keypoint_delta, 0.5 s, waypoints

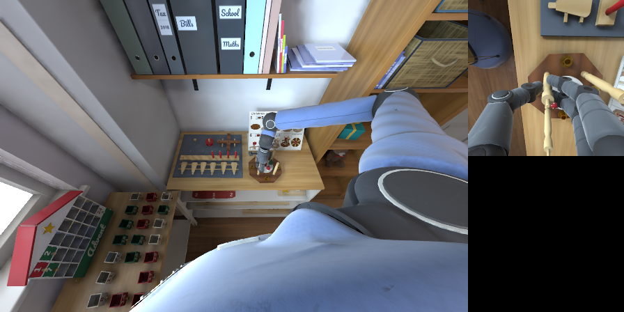R 166 858 550, -1 100 -1, 6 1 100, 4, tips 0 -16 176, 15 10 178, -15 11 177. Base. Head -23 53. Camera 980, 0 80 60, 100 0 0

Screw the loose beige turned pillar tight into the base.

R499500498498501488501501517t500495501i500510501m500509501 B500500500 E501500
